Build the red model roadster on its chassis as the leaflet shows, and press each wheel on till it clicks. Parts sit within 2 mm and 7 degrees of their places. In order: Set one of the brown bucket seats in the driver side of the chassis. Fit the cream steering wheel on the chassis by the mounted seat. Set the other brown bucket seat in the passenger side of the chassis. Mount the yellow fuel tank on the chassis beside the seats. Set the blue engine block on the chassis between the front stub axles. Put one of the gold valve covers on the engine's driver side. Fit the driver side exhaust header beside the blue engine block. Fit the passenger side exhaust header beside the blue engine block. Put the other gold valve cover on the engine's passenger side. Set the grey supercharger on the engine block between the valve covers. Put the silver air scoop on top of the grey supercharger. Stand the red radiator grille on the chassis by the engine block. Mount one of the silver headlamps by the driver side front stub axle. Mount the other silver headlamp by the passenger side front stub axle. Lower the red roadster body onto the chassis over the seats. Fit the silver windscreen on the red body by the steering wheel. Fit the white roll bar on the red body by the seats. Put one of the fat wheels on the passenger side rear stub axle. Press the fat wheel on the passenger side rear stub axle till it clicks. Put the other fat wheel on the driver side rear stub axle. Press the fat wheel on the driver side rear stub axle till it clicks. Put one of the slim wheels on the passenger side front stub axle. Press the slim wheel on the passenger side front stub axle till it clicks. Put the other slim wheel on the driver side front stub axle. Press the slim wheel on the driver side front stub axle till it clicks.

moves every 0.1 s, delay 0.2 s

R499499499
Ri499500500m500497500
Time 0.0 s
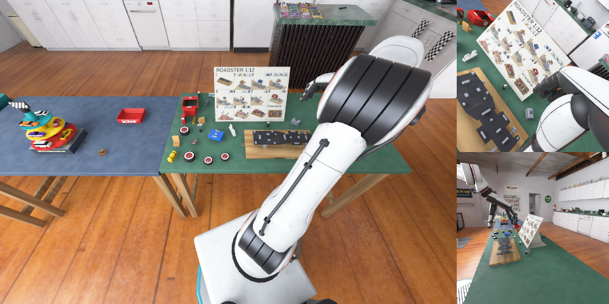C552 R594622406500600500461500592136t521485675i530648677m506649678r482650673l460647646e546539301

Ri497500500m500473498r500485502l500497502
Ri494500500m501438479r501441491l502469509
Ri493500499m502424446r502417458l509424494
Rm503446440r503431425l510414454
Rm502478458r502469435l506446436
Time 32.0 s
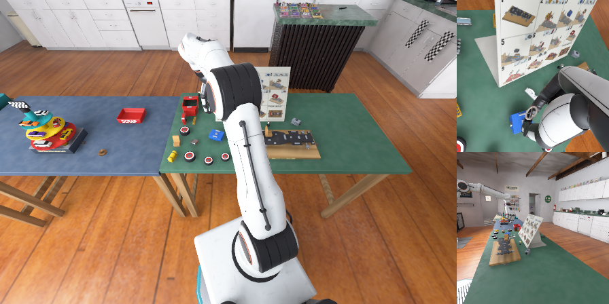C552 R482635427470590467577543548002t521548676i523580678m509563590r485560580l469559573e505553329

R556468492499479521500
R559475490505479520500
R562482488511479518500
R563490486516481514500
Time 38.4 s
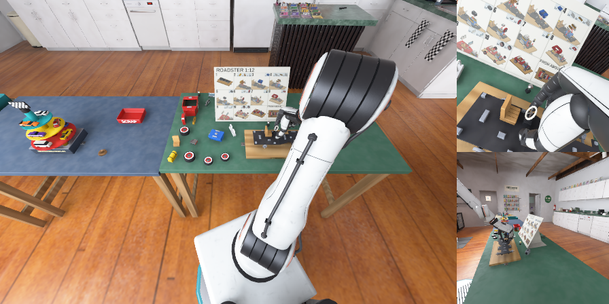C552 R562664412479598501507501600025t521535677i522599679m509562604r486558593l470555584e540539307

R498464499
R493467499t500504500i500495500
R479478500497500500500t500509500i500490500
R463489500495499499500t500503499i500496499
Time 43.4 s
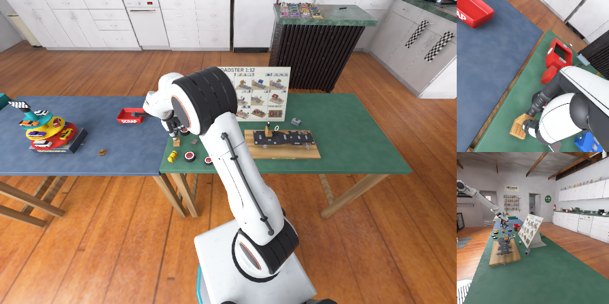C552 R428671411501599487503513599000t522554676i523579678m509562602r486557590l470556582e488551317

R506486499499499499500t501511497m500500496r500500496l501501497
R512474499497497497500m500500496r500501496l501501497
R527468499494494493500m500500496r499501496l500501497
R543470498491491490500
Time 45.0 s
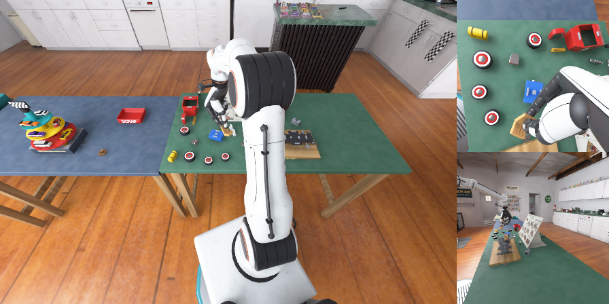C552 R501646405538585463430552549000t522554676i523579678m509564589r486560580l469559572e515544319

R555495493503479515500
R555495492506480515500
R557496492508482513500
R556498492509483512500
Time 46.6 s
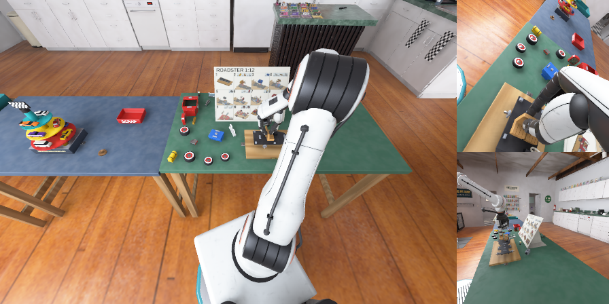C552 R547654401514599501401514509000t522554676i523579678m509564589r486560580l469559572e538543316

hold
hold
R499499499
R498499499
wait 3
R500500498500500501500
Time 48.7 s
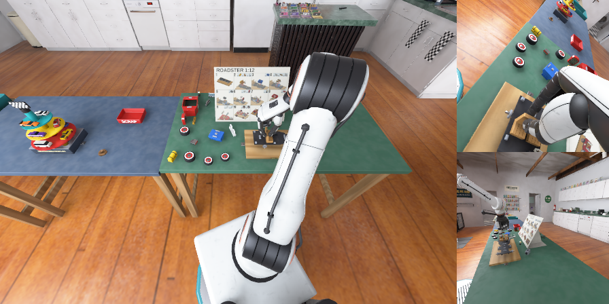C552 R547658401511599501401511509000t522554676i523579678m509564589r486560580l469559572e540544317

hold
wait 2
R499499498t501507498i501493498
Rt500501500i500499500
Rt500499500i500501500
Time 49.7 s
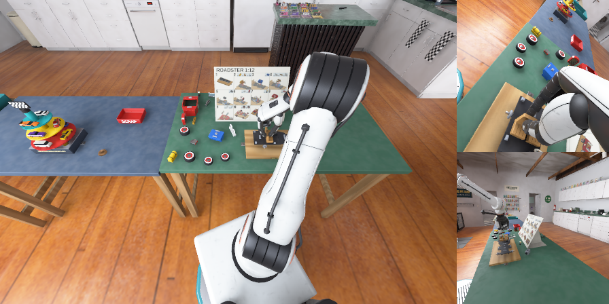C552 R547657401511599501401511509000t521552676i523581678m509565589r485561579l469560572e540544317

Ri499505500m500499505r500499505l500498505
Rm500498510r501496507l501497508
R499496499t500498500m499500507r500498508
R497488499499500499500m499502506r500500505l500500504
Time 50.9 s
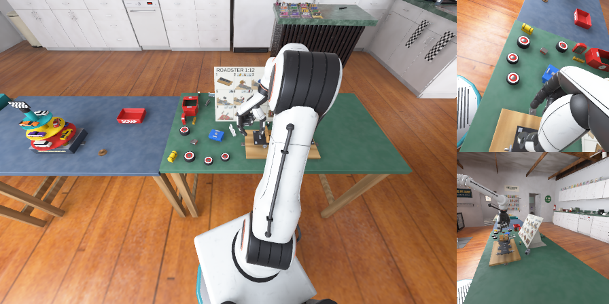C552 R520653397531588465414541529040t521524676i522609678m509562605r486557594l470555584e527544319

R457505496495519482500m500500501
R459505495498520482500
R459505494501521482500
R460504494505521483500
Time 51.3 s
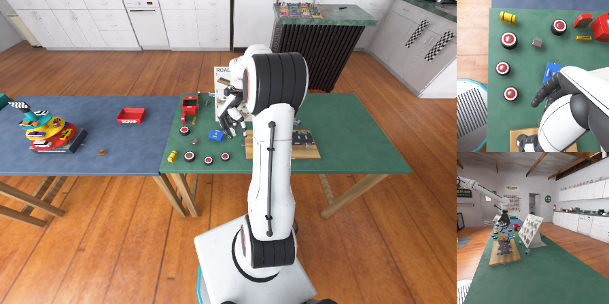C552 R504655395540576449437563545041t521524676i522609678m509562606r486557594l470555584e516546323

R461504494508520484500
R461503493511520485500
R462503493514519487500
R462503492516518490500
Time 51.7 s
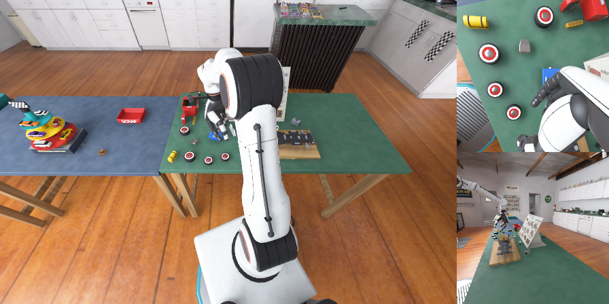C552 R485657392541572444476568569041t521524676i522609678m509562606r486557594l470555584e506546320

R462503492518517492500
R463503491519517495500
R463502491520516498500
R462502490521515501500
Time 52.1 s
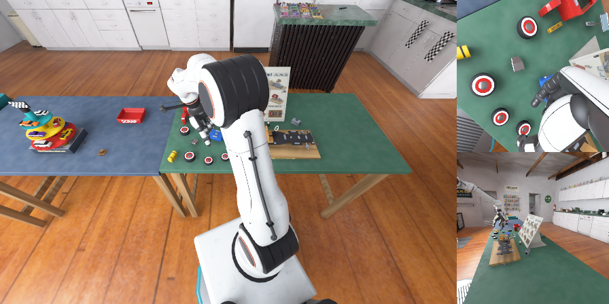C552 R468659390535582455503547588041t521524676i522609678m509562606r486557594l470555584e499544313

R461503489521514504500
R461503489520512507500
R460504489519511509500
R459505489518510511500
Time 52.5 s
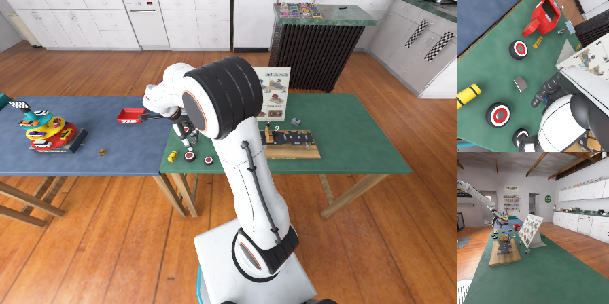C552 R452660387524593474518522596041t521524676i522610678m509562606r486557594l470555584e495541305

R459507489516509512500
R463508491512507512500
R470510493509505510500
R482511495506503507500
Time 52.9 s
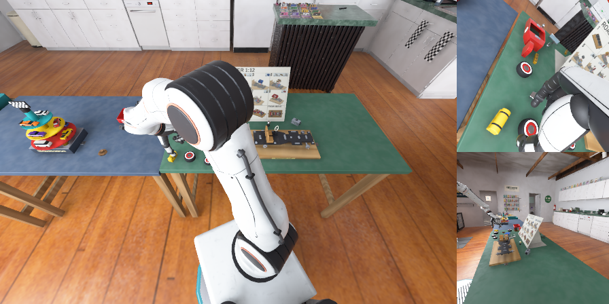C552 R432664384506600495528503596041t521524676i522610678m509562606r486557594l470555584e491541300

R492510497503502504500
R499505500
hold
hold
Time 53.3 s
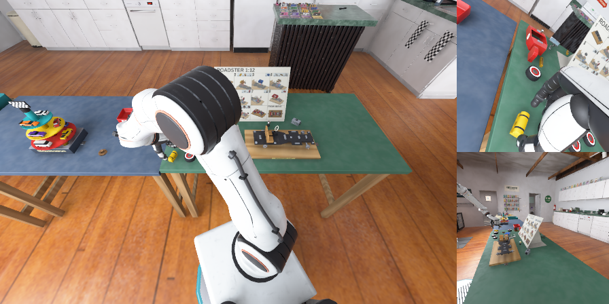C552 R427668383500600501531499595041t521524676i522609678m509562606r486557594l470555584e488543300

hold
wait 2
R503499500
hold
hold
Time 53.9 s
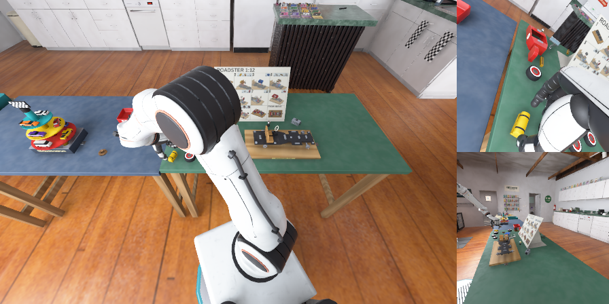C552 R427668383500600501531500595041t521524676i522609678m509562606r486557594l470555584e488543300

R501506499500501500500
R501514499500502500500
R501519499
R501519499t500504500i500497500
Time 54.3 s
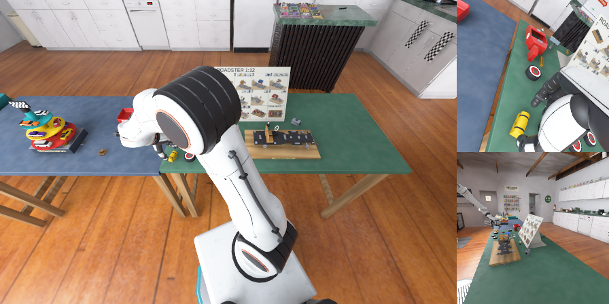C552 R427670383500600500532500595041t521524676i522609678m509562606r486557594l470555584e486544302

R501513499t500506500i500495500
R501506499i500495500
Rt500505500i500494500
R502499500t500504500i500494500
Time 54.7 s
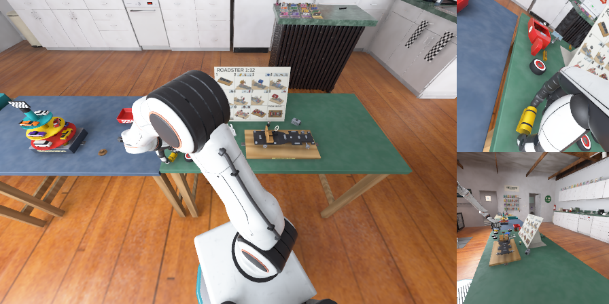C552 R427677383500600500533500594034t521528677i522605678m509562606r486557594l470555584e484546304

Rt500504500i500494500
Rt500499500i499498500
Rt500506499i500493498m500500498r500501499l501500499
Rt501513498i501487497m500499495r500500496l501500496
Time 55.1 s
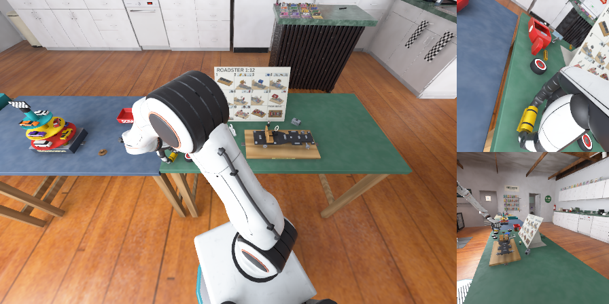C552 R427677383500600500533500594030t521531677i522601679m509562606r486557594l470555584e484546304

Rt501519496i502483496
Rm500500495r500500496l501501496
R502497499500501501500t501519496i502483496m500500495r500500496l501501496
R506487500500504500500r500500496
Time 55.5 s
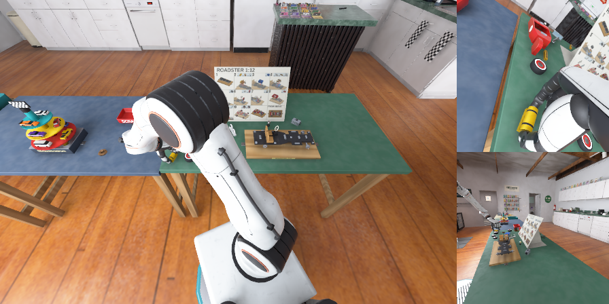C552 R427677383500600500533500594027t521532676i521599678m509561601r486557590l470556581e484546304

R512475502501508500500t501518496m500500496r500501496l500501497
R527470505500516500500m500500496r500501496l500501497
R543470508500524500500
R553474511500532500500m500500496r499501496l500501497
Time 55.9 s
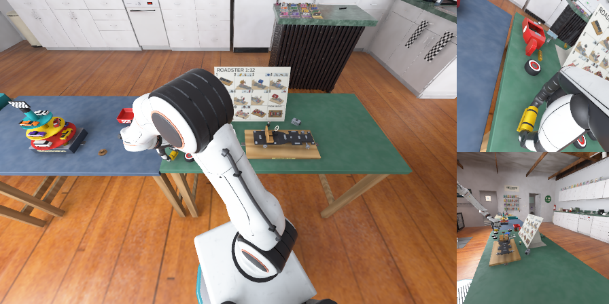C552 R430670384499600501542499591027t521532676i521600678m509562595r486557585l470557576e488543301

R556479511499537499500
R555484511499539499500m500501497r499502498l500501498
R552487510499540499500
R550490510499540498500m500502498r500502499l500501499
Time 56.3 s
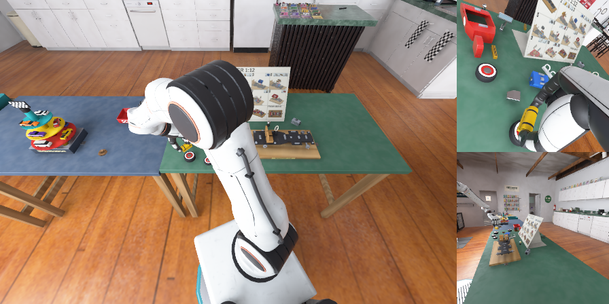C552 R455659389498600501584501555027t521532676i521600678m509562590r486558581l469559573e494541304

R548492509499539498500
R548493509500539499500
R547493509500539499500
R548494509499540499500
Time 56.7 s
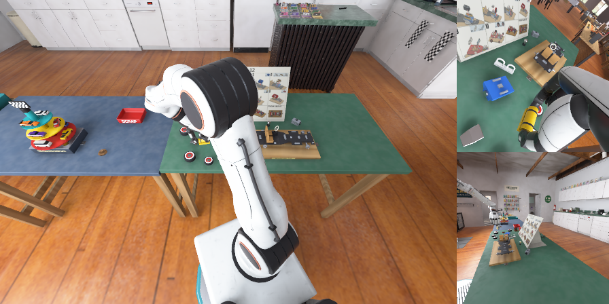C552 R474656393499600501600501506028t521532676i521600678m509564589r486560580l469560572e496544312

R549495510499539499500
R549496510499539499500
R549497509499539499500
R552497509499539499500
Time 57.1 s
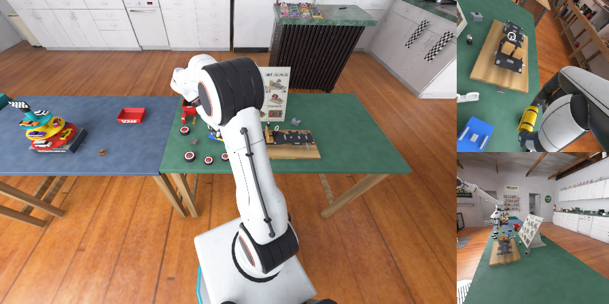C552 R497653397500600501582501442028t521532676i521600678m509564589r486560580l469560572e503549324

R553497510500537500500
R555498510500536500500
R554499510500533500500
R548500509500526500500
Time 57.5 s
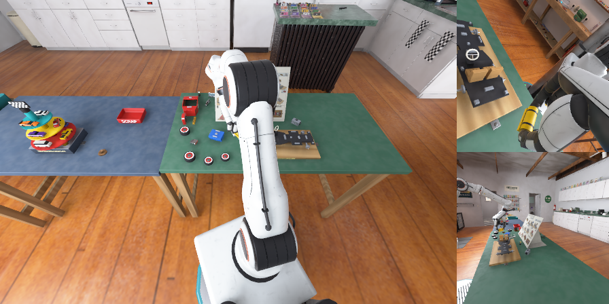C552 R517652401500600501543501410028t521532676i521600678m509564589r486560580l469560572e515555334

R541502507500520499500
R530507505500514499500
R521511503501509499500
R510513501501504500500
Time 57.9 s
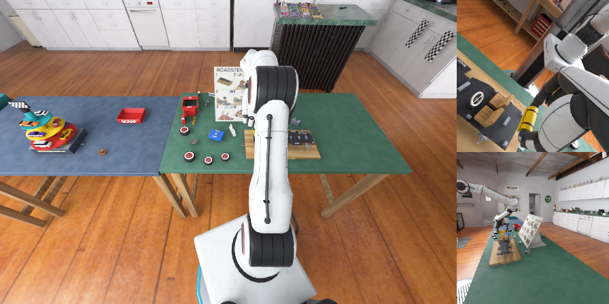C552 R536653405500600500506500400028t521532676i521600678m509564589r486560580l469560572e526561340

R503513500
R499510499
R500506499
hold
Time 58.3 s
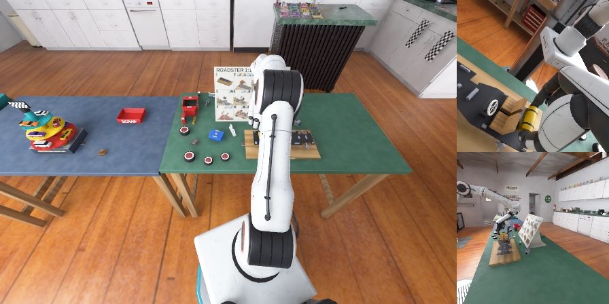C552 R540659406500600500500500400028t521532676i521600678m509564589r486560580l469560572e528563342

R500500499
hold
hold
hold
hold
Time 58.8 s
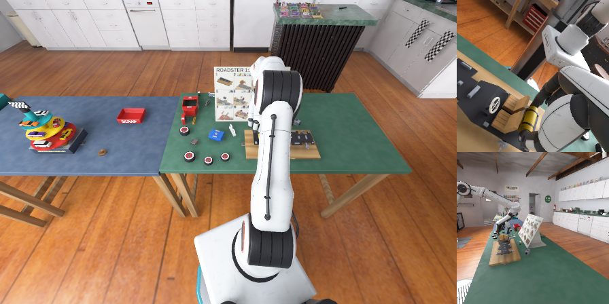C552 R540661406500600500501500400028t521532676i521600678m509564589r486560580l469560572e528563342

hold
R499499498
R498499498
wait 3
R500500499
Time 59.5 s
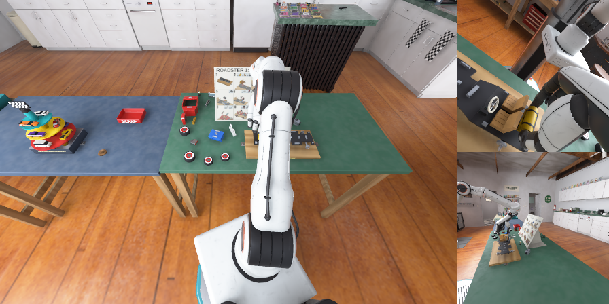C552 R540661406500600500501500400028t521532676i521600678m509564589r486560580l469560572e528563342

R501501500501501499500
R501502500
R501502499
R500503499
R500503499
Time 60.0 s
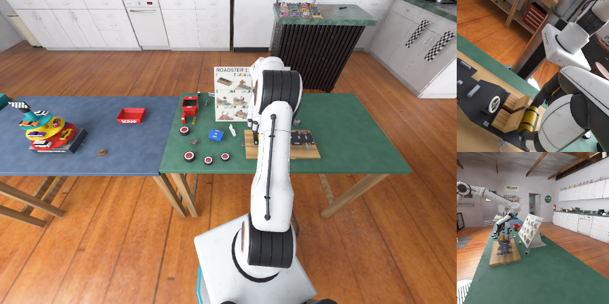C552 R540662406501600501500501400028t521532676i521600678m509564589r486560580l469560572e528563342

R500504499
R500504499
R500504499
R500503499
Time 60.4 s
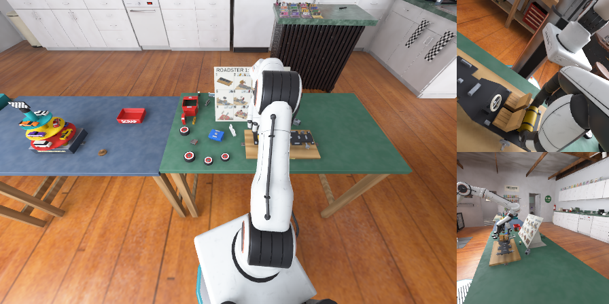C552 R540664406501600501500501400028t521532676i521600678m509564589r486560580l469560572e528564342

R500503498
R500499499
hold
hold
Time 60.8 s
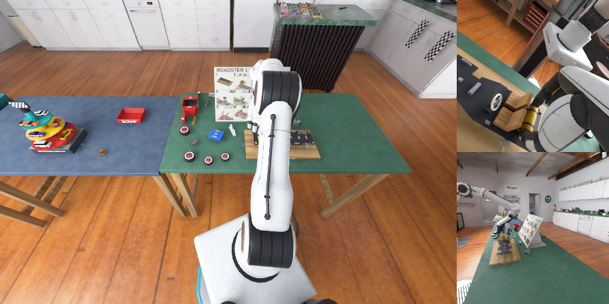C552 R540664406501600501500501400028t521532676i521600678m509564589r486560580l469560572e528564342

Rt500517497r499501499
hold
hold
R500499498t500515497i502485497
Rt500506499i501494499
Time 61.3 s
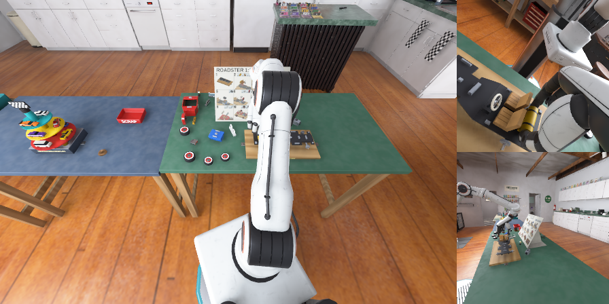C552 R540664406501600501500501400028t520532676i521600678m509564589r485561579l469560572e528564342

Rt501500500i500501500
R500499499t501499500i500501500
Rt501499500i500502500
Rt500498500i500502500
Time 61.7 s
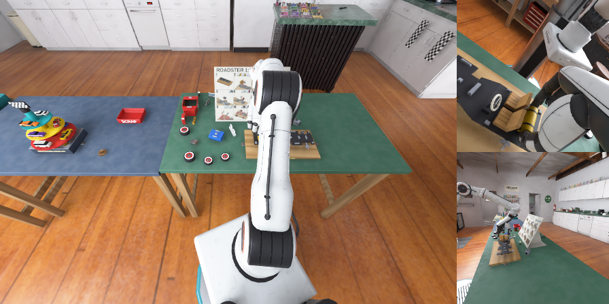C552 R540664406501600501500501400031t521530676i521601678m509564589r485561579l469560572e528563342

Rt500496500i500504500m500500501r500500501l500500501
Rt500493500i500506500m500499507r500499502l500499502
Rt500495500m500497510r500497509l501497507
R500494499i500503500m500498511r500498506l502495507
R499482499500499500500t501499500m500500508l501498507
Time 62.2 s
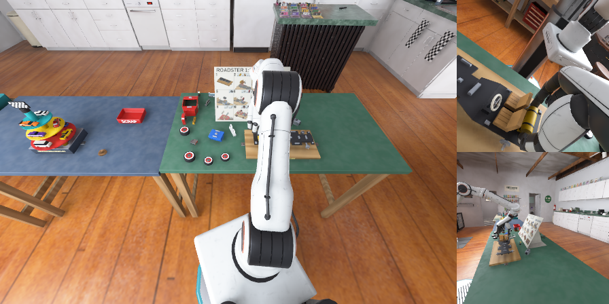C552 R540664406501600501500501400040t521524676i521608678m509562595r486559583l468558575e528563342

R494476500500494500500t501497500i500504500m500501506r501498505l500501504
R483482503500483500500l500501504
R473491505500473500500m499500502
R469497505500466499500r500500502
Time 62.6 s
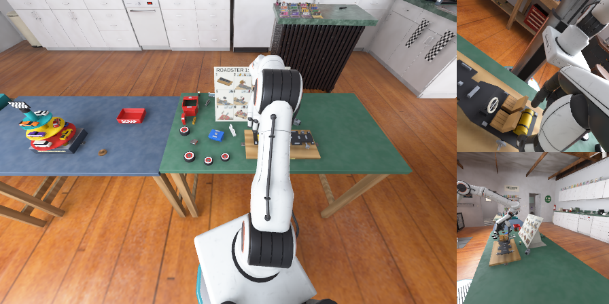C552 R538657407501600501507501400043t522522676i521611678m509562604r486557589l469556582e525561340

R470499504500462499500m500500501r499501502l501499501
R472501504500461499500
R474501505500462500500
R475501504500462500500
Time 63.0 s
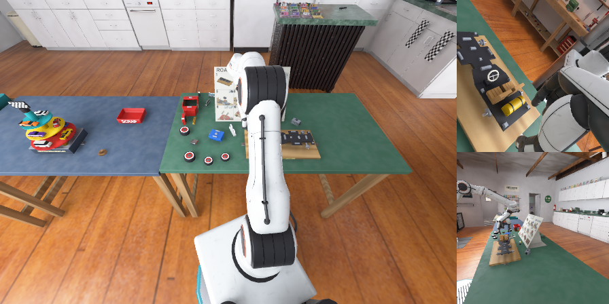C552 R526656409500600501556501417045t522521676i521612678m509562605r486556593l470556584e514557335

R476501504500462500500
R477502503501462500500
R477502504501462500500
R477501503501463500500
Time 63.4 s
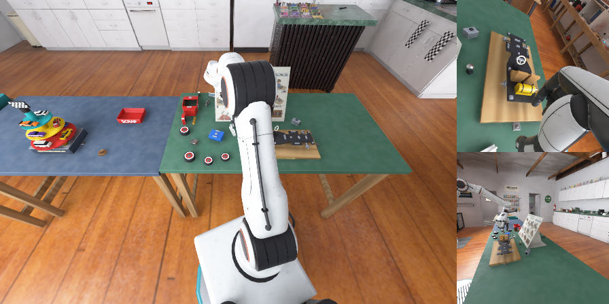C552 R515657412500600500593500463045t522521676i521612678m509562605r486557593l470555584e507550327

R477501504501462500500
R477502504501462501500
R477502504500463501500
R476502504501462501500
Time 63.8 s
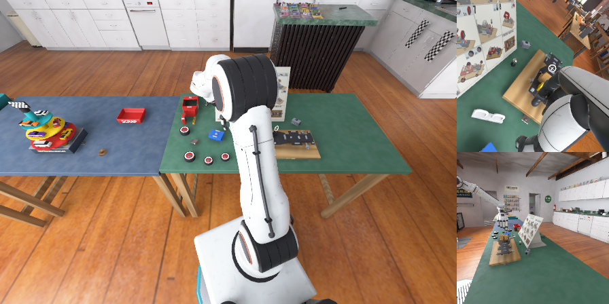C552 R503658414500600500596500527045t522521676i521612678m509562605r486557593l470555584e506544316

R475503504501462501500
R473504504501463501500
R472505505501465501500
R474506505501470501500
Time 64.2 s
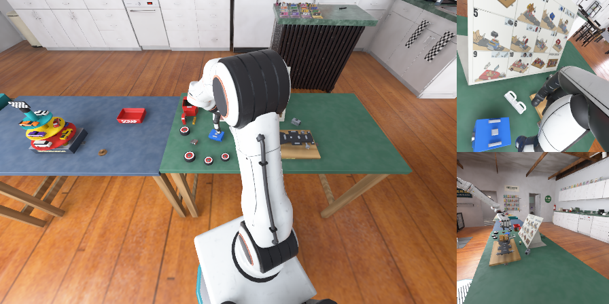C552 R493660416501600500570500571045t522521676i521612678m509562605r486557593l470555584e507540309

R480508504501477502500
R489510502501486502500
R497509501501494502500
R500505500
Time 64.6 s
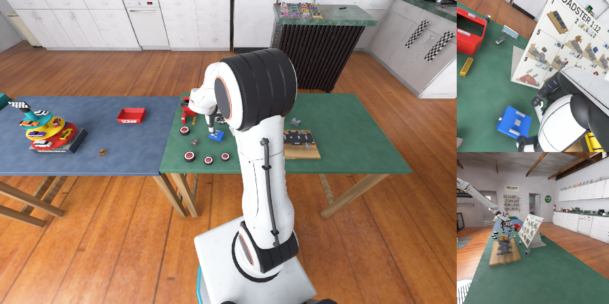C552 R482664418501600500535499594045t522521676i521612678m509562605r486557593l470555584e508539308

hold
hold
R502499499500500500500
hold
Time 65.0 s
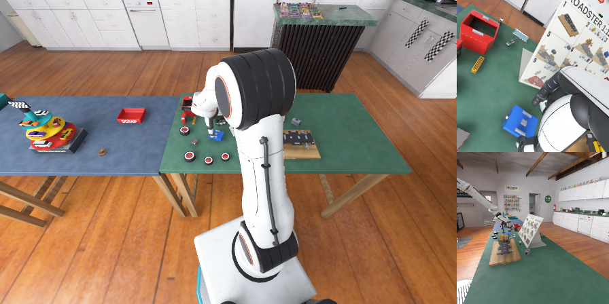C552 R482666418500600501532499595045t522521676i521612678m509562605r486557593l470555584e508540309

R501502500
R501509500
R502516500
R502518499
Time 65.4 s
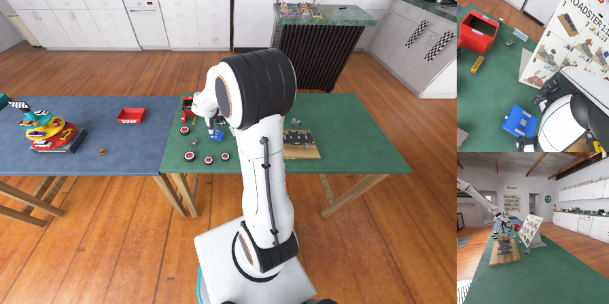C552 R482667418500600500532499595045t522521676i521612678m509562605r486557593l470555584e508540310

R501516499t500505500i500496500
R501509499t500506500i500495500
R500503500i500495500
Rt499504500i500495500
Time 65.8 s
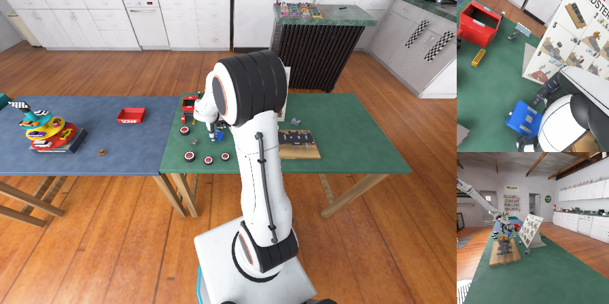C552 R482674418500600500532500595040t522525676i521609678m509562605r486557593l470555584e506542314

Rt500504500i500495500
R501499499t500499500i500495500
Rt500501500i500499500
Rt500508499i501493499m500500498r500501499l500500498
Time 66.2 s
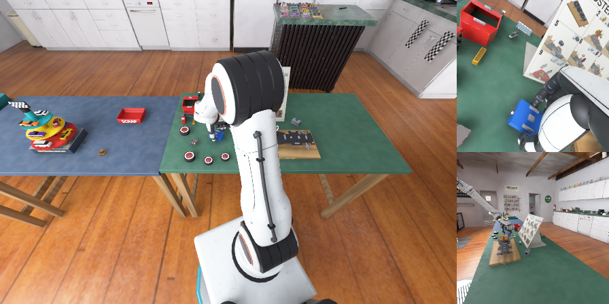C552 R482675419500600501532499595035t521527677i521604678m509562605r486557593l470555584e506542314

Rt501516498i502487498m500499495r500500496l501500496
Rt501518497i502483497r500500496l501501496
Rm500500495r500500496l501501496
R501494499500501500500t501518497i501482497m500500495r500500496l501501496
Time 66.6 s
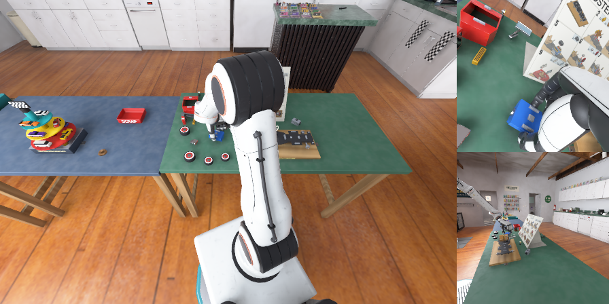C552 R482675419500600501532499595032t521529677i522603678m509561601r486557590l470556581e506542314

R502482499500504500500r500501496
R506467499501508500500m500500496r500501496l500501497
R513455498500514500500m500500496r500501496l500501497
R520447497500521500500
